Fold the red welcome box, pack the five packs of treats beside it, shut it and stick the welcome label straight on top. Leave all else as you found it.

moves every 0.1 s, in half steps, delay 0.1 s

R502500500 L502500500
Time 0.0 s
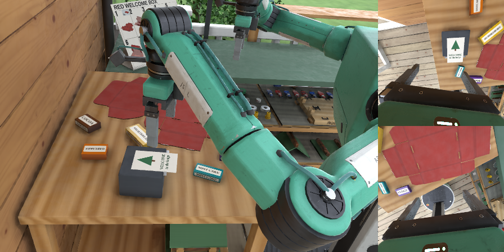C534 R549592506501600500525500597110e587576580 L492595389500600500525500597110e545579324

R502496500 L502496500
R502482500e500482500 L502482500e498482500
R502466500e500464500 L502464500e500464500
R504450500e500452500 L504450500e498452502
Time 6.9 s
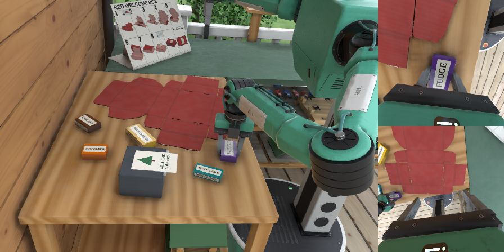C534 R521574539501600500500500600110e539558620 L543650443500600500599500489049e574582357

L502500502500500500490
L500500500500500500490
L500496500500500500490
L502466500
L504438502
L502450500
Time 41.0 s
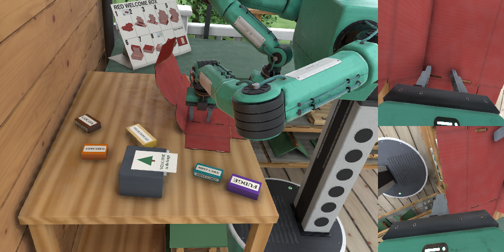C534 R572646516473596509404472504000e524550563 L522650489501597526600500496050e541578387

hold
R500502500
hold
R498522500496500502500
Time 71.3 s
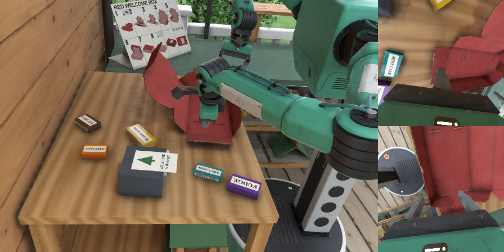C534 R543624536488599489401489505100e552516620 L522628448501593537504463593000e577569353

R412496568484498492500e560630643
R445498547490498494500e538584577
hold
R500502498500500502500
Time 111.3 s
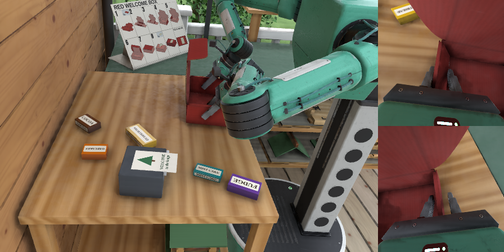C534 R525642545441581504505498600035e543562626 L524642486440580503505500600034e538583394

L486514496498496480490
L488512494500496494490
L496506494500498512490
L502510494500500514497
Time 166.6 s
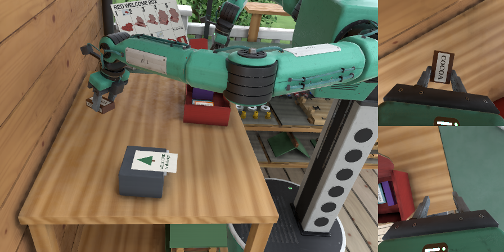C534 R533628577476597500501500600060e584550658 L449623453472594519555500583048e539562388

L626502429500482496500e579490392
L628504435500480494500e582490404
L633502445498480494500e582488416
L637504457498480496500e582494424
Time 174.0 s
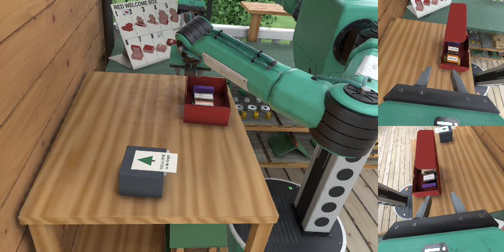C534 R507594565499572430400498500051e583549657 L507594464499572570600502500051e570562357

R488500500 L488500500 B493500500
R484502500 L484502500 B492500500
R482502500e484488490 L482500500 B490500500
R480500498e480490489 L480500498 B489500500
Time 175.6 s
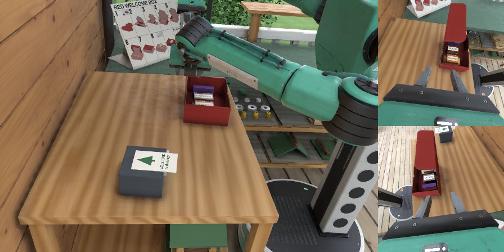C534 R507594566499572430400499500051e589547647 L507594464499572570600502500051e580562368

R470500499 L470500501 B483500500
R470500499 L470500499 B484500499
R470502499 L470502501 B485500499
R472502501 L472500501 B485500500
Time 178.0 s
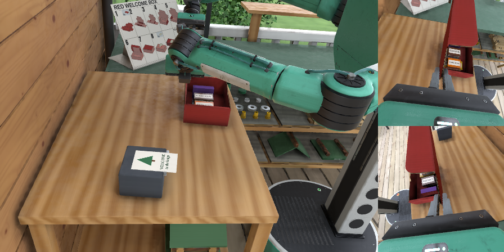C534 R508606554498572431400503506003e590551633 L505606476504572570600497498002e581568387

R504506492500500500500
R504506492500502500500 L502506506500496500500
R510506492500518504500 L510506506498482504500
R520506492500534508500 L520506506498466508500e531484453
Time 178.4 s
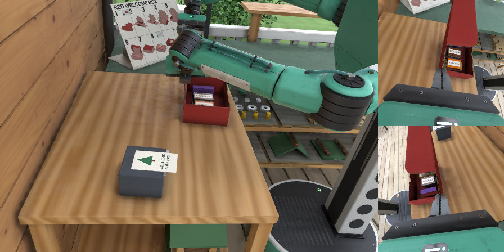C534 R508606554494572431401503511002e592550635 L505606476500572570600497503002e582568385

R528506489500542510500 L528508507500456510500e539478445
R528506487500544510500 L526508507500454510500
R526506487498544510500e536448519 L524508509500456510500
R524508487498542510500e526446507 L522510509502458508500
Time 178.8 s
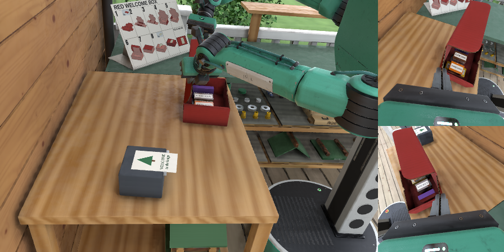C534 R514606553465570438411495545002e601542642 L511606477469570565592505538002e590563374

R522508487498536508500e516448498 L522510509502464506500
R518508486498528506500e504442484 L518508510502470506500
R514508488498524506500e495428468 L514508510502474504500
R514508488498522504500e493440468 L514508510502476504500
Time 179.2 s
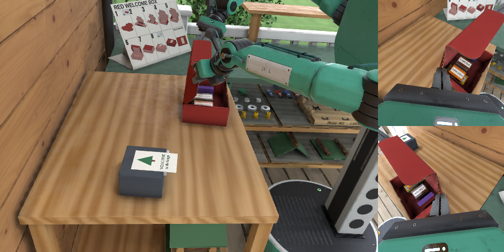C534 R517607552449567446422491562002e604530640 L514607478454567558583508556002e593558371

R514508486498520502500 L512508510502480504500
R514508486498518502500 L510508510502482502500
R514508488498516502500 L510508510502482502500e496508502
R514510488496518504500 L512510510502478504500e492514506
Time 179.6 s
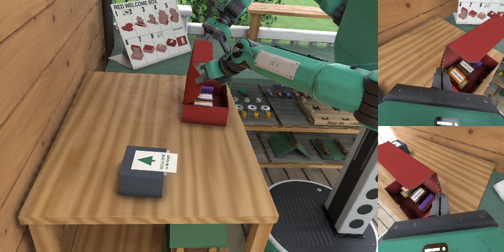C534 R519607551440565454433490574002e605533642 L516607479444565552573509568002e593559371

R516510484496528506500e494536510 L516510512504470506500e490528510
R518512482494538508500e484574508 L518512514506462506500
R515512480492542508500 L518512516508460506500
R514512482490540506500 L516512518508460508500
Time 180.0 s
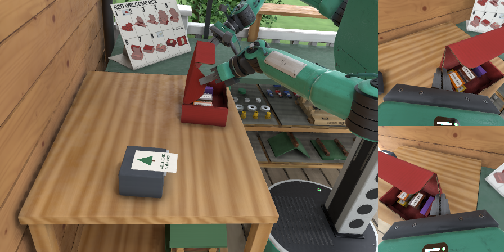C534 R522608548425559469455489589002e602548644 L519608481428559537552510585002e591566373

R512512482490540506500 L514512518510458508500
R511512480488540508500 L514510518510458508500
R510512480488542508500e445530451 L512510518512460508500
R510512482486542508500e445526447 L510510518512460508500
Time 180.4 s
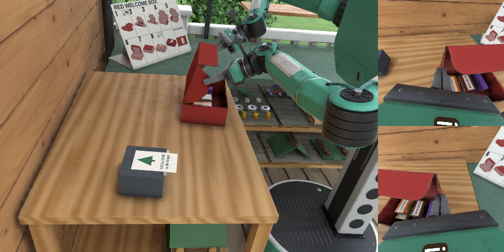C534 R525609545415551490485494599002e593555636 L522609484416551517523505597002e584576383

R508512482486540508500 L510510518512460508500
R510514484488534510500 L512512516512466510500
R514520490492520518500 L516518510508480518500e489534532
R520526494497506526500 L522524503503494528500e500528510
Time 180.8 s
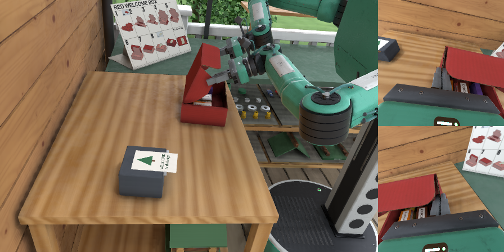C534 R527611542409541508510501600002e584562626 L524611486409542500499498600002e579584394

R524528497501498530500 L526528499499502530500
R522528499501496530500e498540494 L524528499499504530500
R520528500503496528500e496534490 L522526499499504528500
R520526500503496528500e496534488 L520526500499504526500
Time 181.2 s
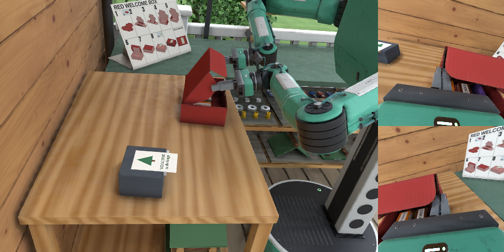C534 R531616542402520507508501600002e582571623 L529616486402520501501497600002e581590394

R518526500501496526500e496532488 L518524500499504524500
R516522500500496520500e498528488 L514520500499504522500
R510514498500498510500e500520494 L508512502
Re500506498 L504504502
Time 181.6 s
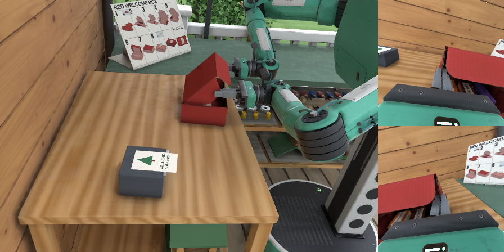C534 R533620542400504506506501600002e582577621 L531620486400505503503498600002e583595394

R504502498
hold
R504502498500498498514
R504502498500498500508
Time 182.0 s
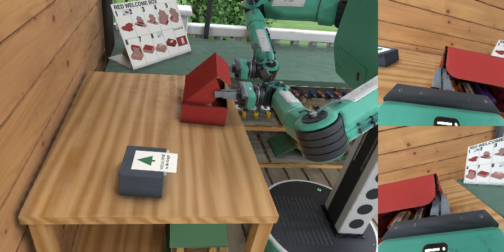C534 R533620542400505506506501600010e582577621 L531620486400505503503498600002e583595394

hold
hold
R514500500500500498500e508512510
R558498497e520542517
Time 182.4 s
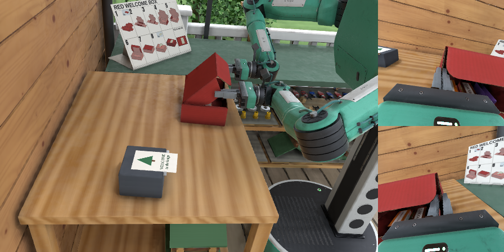C534 R534620542400505505505501600010e582578622 L531620486400505503503498600002e583595394

R590492494506496492511e531552525
R576484488519486478500e525510527
R540478483533480463510e507452526
R514476482539476457500e501422522
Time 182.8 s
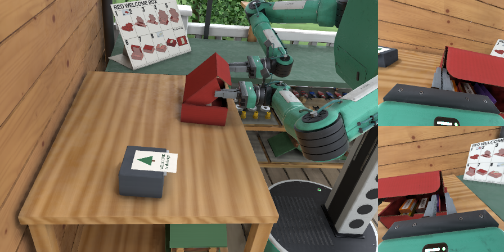C534 R548617539403524498494485599031e586579627 L531620486400505503503498600002e583595394

R504476482539474455510e500410516
R502476486537474455500e502404512
R504476486537476455510e500404504 Le498498502
R502478486537476457500e498406494
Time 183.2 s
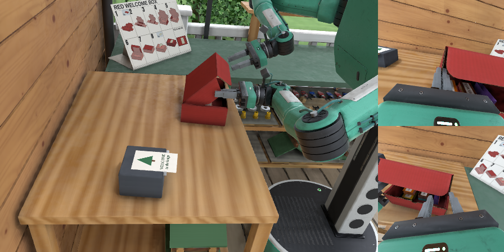C534 R548612537414551492472467590051e586560629 L531620486400505504503498600002e583594394

R500480486539474455510
R500478486537472455500
R498478482535470455510
R496480480533468457500
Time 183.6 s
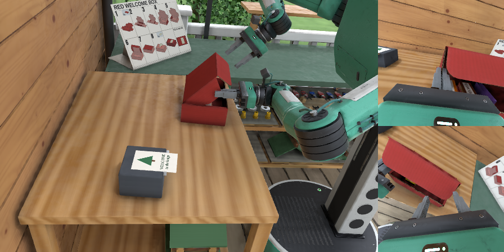C534 R548608533436577494444459572071e586543626 L531620486400505504503498600002e582594394

R489482476533466459509
R481486470529462459500
R473490465525458459508
R467494459519454462500
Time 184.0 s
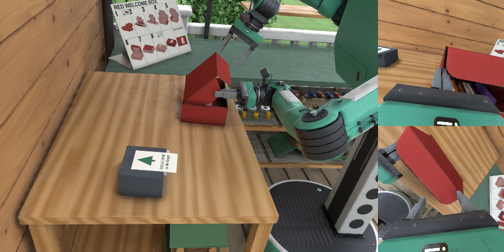C534 R544604528463593498417467544088e582535617 L531620486400505504503498600002e582594394

R461498453517452464500
R459506453515452466500
R461520459511456472472
R471540477508472488500
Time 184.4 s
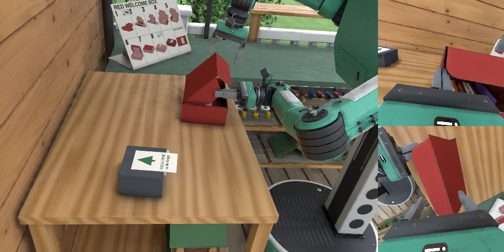C534 R535605518487599500401487511085e574537604 L531620486400505504504498600002e582594394

R486550492504488500500
R496534500
hold
hold
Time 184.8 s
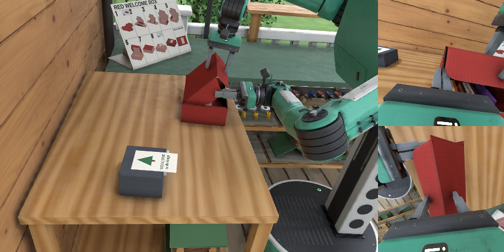C534 R533612517488599501401488505060e573541601 L531620486400505504503498600002e583594394

hold
hold
L502502500500498500514
L502502500500498500508
hold
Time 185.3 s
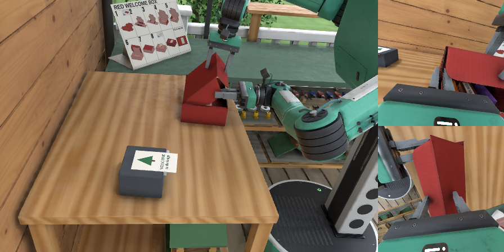C534 R533612517488599501401488506060e573541601 L531620486400505503503498600016e582595394

hold
L516498498
L558496495
L586494480e518516482
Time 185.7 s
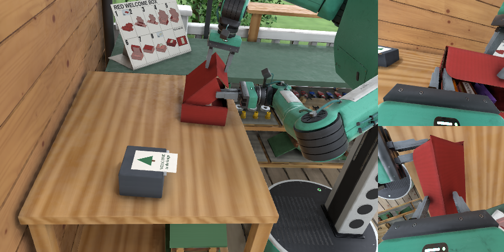C534 R533612517488599501401488506060e573541601 L536620485400506503503498600010e583596394

L565488442e531490443
R502502498500500504497 L526482403498500502500e548460407
R500506496500500512500 L497480384492502500500e565440386
R500508496500500520496 L487482384480504498503e575432388
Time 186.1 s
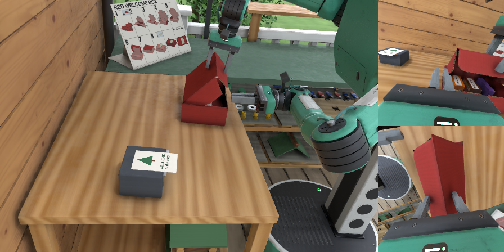C534 R533612517484599501401484506057e573541601 L544617469400506504504501600010e593590378

R502510498501500522500 L479488392462506497500e574424402
R502512500503500524497e502488498 L476496405448508495503e568426420
R504516500503500528500e502488496 L472502419442510493500e562434438
R506520500503500532500e500492498 L472504427442510493503e555442451
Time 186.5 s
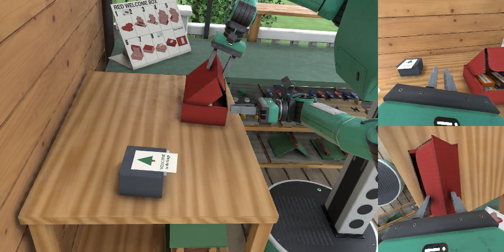C534 R533614517467594502406467505051e573538601 L539615449401511507510533594016e607575360

R508522500501500534497e498500496 L472506431440510493500e549448461
R508520500501500532496 L472506431440510495503e549452465
R510520500501500528500 L474506431442510493500e553468469
R510520500501500524497 L474506429442510493500e557478469
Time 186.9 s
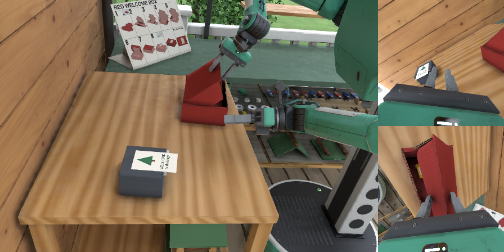C534 R534617516446584503416446505048e573538600 L533616434402518508518568571022e618566353

R508520500501500524500 L474504429440510493500e551482475
R508522500501500524500 L472504429440510495505e544484481
R510528502503500524500 L472506431440510493500e540492485
R512532500502500518500 L468514431442510493503
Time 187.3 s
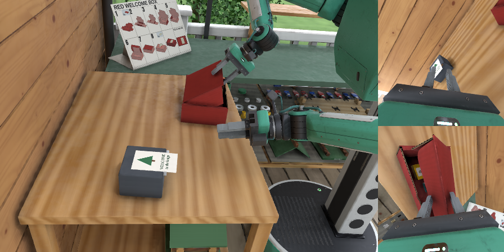C534 R535622516432573504427432504045e571542597 L527617419404526506526590534027e629563348

R514530500500500498500 L460528431444510493500e512498496
R514526500497500478500 L449546441450508495500e488506504
R510516502497500470500 L441570465468506497500
R508512502497500470503 L446578489486502498500
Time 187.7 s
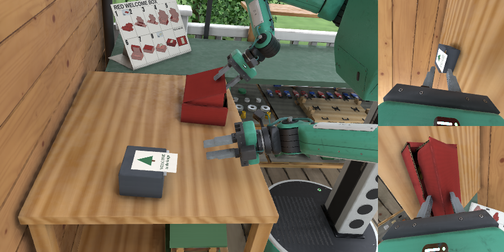C534 R538626516439579504421439505045e571544598 L517626407405531503531595501030e626564349

R508510502499500470500 L468552501
R508508502499500472500
R510506502497500472500
R510508502497500472504
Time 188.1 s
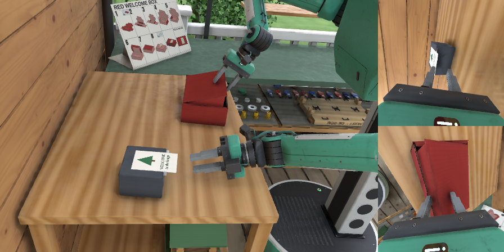C534 R539627516456590503410456505049e571544600 L512633407405531502531595499030e622567351

R508510502497500470500
R508512500497500470500
R508512502497500470500e498510498
R508514502499500470500
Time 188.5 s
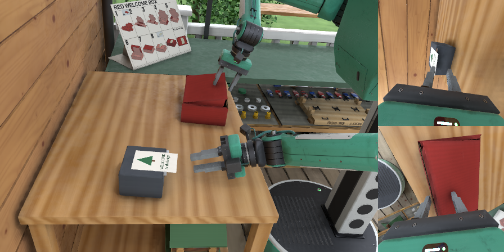C534 R541629516476597501403476506053e571546601 L512633407405531502531595500030e621567351

R508516502499500468500
R506518502497500470503
R504518502497500476500
R502518502500500484500
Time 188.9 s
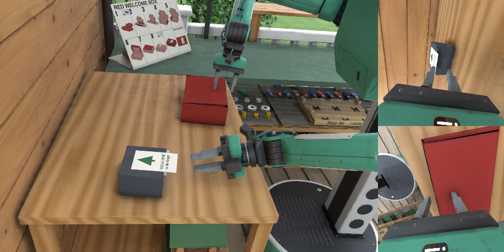C534 R542632516496600500400496506056e571550600 L512633407405531502531595500030e621566351

R502518502500500492500
R498504506498500498497
R489462522496500500500
R475434545492500500494e523472547
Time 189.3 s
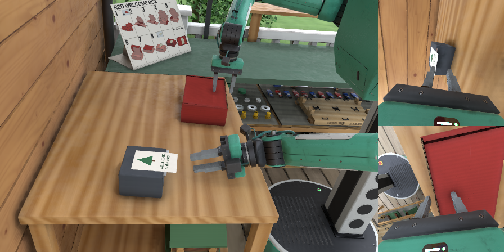C534 R541631517500600499400500506053e571551602 L512633407405531502531595500030e621567351

R458440573486500502500e536480573
R444468595482500502494e544506589
R437484608480500500500e546520587 L500500502
R437486606478500501494e546522577
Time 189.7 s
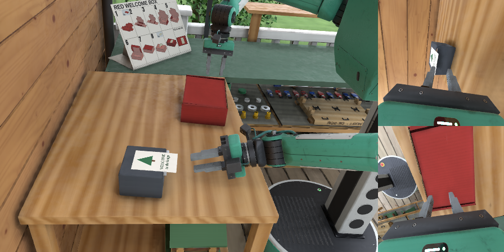C534 R530622535499599487400500506041e579550618 L512633407405531502531595500030e621567351

R439482604478500503500e546522569
R446484591482500502500e537522553
R469492557490500502500e521510527
R490500518e506504508
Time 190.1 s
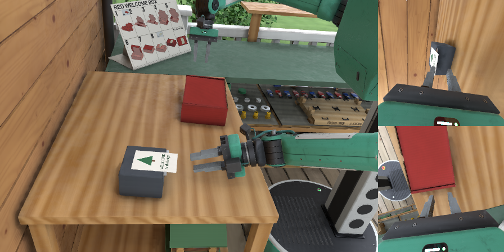C534 R519619553498597474400500506035e587553629 L512633407405531502531595499030e621566351

Re500502500
R502498498
hold
hold
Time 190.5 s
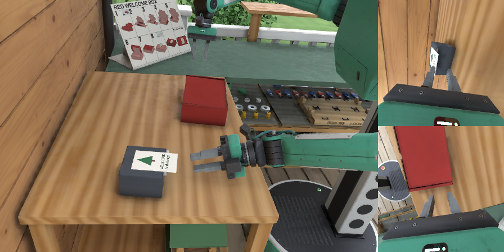C534 R519619553498597474400500506035e587554629 L512633407405531502531595500030e621566351

hold
hold
L502498500
hold
hold
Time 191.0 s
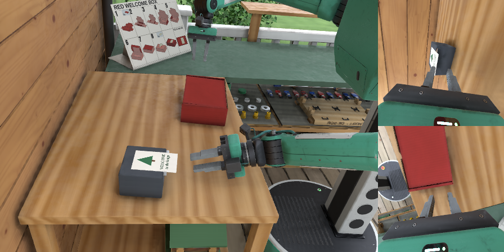C534 R519619553498597475400500506035e587554629 L512633407405531502531595500030e621566351

hold
L464500501500502502497
L430500500500502502496
L424500502e447496529
L446500501
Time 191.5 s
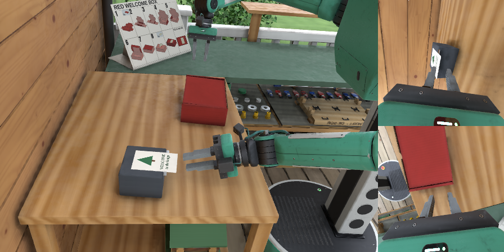C534 R519619553498597475400500506035e587554629 L503633407405530503530595499026e614567355

L474496501
L494500500
hold
L502500502500500500474
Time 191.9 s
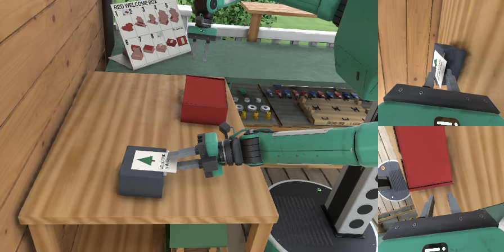C534 R519619552498597475400500506035e587554629 L498633407405530503530595499026e612566356

L502500502
hold
hold
L504510500
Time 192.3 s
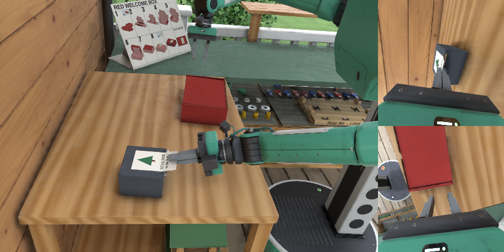C534 R519619553498597474400500506035e587554629 L497631407404529503529596499000e612566356

L506504500
L510496500
L514484500
L516472500
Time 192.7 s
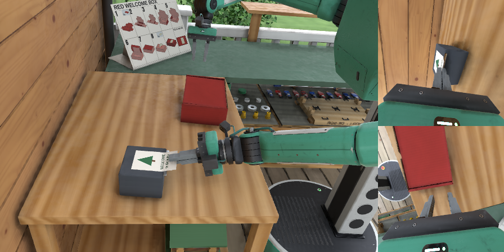C534 R519619553498597475400500506035e587554629 L498631407405530503530595499000e613565355

L516462500
L520454500
L540436505
L560426519e545466479
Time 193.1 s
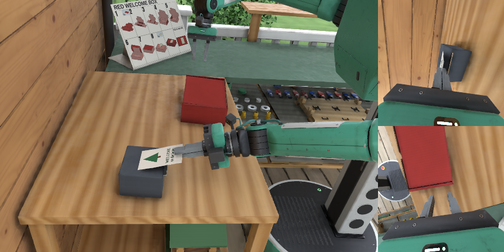C534 R519619553498597475400500506035e587554629 L502622407405531503531595499000e619561352

L561442552
L548468587
L533490609e443492529
L527498615500502500500e427494542
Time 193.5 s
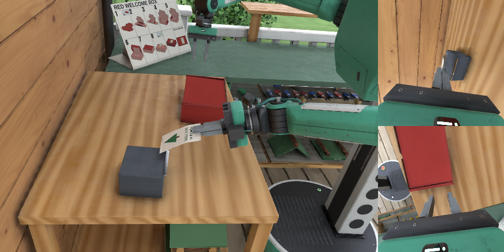C534 R519619553498597475400500506035e587554629 L513612420405531503531595499000e617557353

L527502617e419496550
L529504617e417506556
L527502617e414506566
L527502615500502500500e416504574
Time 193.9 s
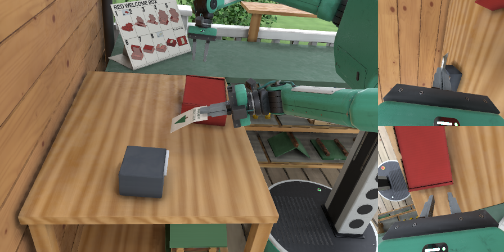C534 R519619553498597475400500506035e587554629 L518612444405531504531595499000e600558365

L527502615e418506580
L527502615e420512588
L527502615e424518594
L527502615500502500500e431520602
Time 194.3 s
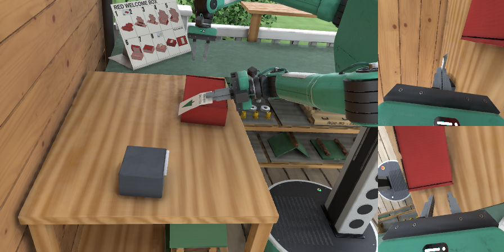C534 R519619553498597475400500506035e587554629 L523612468405531505531595499000e584560383

L529502615e437516606
L529502615e443518611
L527506615e451526613
L525510613500502500500e461528613
